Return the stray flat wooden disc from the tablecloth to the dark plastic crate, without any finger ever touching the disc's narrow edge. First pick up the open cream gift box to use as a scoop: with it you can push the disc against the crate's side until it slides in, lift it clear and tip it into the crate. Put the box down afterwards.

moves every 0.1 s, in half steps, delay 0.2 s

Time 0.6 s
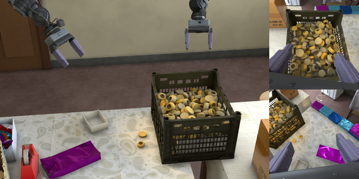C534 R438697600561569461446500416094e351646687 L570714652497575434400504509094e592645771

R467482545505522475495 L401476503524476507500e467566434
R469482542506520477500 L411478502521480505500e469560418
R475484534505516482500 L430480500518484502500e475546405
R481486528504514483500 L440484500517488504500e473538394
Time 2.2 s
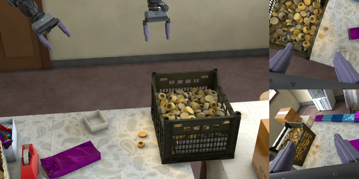C534 R422687622567548443426536443086e329634718 L523702652507593465403497474088e589626690

R472484537505520479500 L417486501513488502500e408440404
R464482546507522476500 L401484500515488503492e391438408
R461480546507522476500 L396486499512488503500e385440424
R464480546505522475496 L396488499511490502491e380436438
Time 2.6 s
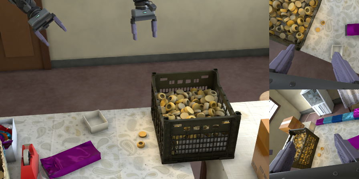C534 R415684630565541436425549456084e324622725 L506699652507596474406498466075e570613670

R467480545505524475500 L396488499511492502500e380434452
R465482544505524475500e498416438 L395488498508494503490e380438466
R463482543507522476500e506440446 L397490498506494502500e381442482
R467484538505520479500e505466472 L397492498506494502491e390454490
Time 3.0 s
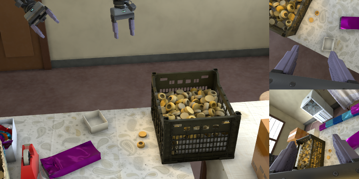C534 R407679640560533427430565472080e322601716 L483697652507598481409499459056e543599659

R475488526503514485500e502486489 L399492499508496503500e403482499
R486496517503508492500e501496498 L415492500506496502497
R494498505499504497500 L440494500
R499502502 L465496498502498501500
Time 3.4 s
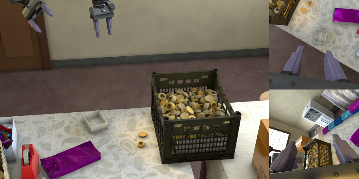C534 R402677646555529422435574482080e322596712 L462695651507599486410500456044e521593657

L487500498
hold
L502500501
hold
